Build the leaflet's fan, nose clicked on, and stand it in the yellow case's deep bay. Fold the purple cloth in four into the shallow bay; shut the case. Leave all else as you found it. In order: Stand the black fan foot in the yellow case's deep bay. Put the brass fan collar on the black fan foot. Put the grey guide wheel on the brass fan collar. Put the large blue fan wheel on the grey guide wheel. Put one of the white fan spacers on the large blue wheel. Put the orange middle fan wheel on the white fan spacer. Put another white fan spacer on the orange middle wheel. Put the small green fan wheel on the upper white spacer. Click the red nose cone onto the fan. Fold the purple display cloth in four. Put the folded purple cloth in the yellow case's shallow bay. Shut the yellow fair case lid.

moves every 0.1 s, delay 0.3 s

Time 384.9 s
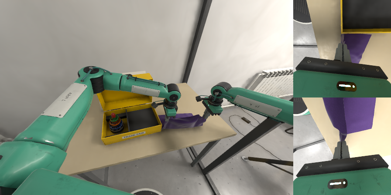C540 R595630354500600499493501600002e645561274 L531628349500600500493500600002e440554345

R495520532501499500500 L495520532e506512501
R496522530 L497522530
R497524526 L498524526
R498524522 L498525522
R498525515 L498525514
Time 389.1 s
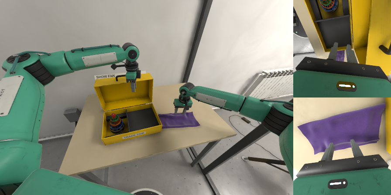C540 R561641370500600500400500495050e620568300 L478586374500600500508500600026e395537332

L459475519500504500500
L459479521500504500500
L459484525500504501500e495498496
L460488528500505501500e500497499
L461493530500505500500
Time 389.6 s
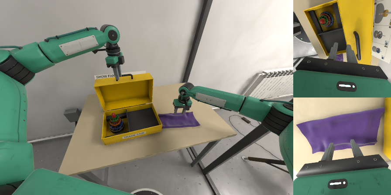C540 R560641370500600500400500492050e620567301 L456570382501600500516500599026e385533325

L463499530501505500500
L471502526501504501500
L480502520501503501500
L490501510
L498500502
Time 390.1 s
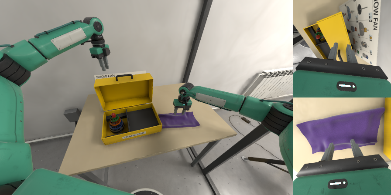C540 R560641370500600500400500492050e620567300 L434565398501600499525500597026e383533323

hold
hold
hold
hold
R501499499 L502499498
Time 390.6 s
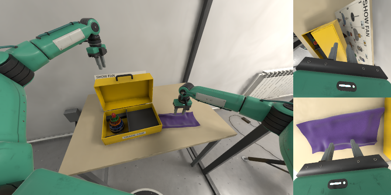C540 R560641370500600500400500492050e620567300 L428566404500600500528500596026e384534325

R502500499 L503499498
hold
L502498499
hold
hold
R500509497500502500500
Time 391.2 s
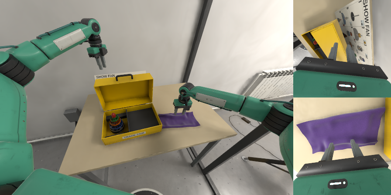C540 R561641370500600500400500492050e620567300 L428566404500600500528500596026e384534325

R499519496500504500500e497508501 L501499498
R499526496501504501500e496511502
R499528497501503501500
R500524497500502500500
R500517499
